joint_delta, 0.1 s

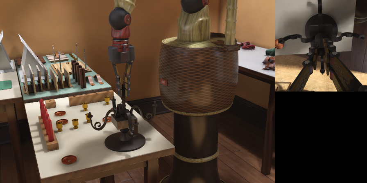R joints -23 16 39 96 -1 29 -62, 503 198 982, 0 0 -100, -100 9 -1, 13. Torso joints 365. Base. Camera 958 1289 1378, -41 -86 -32, -90 44 -3

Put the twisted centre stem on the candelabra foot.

R501512504494503493496487 B500500500
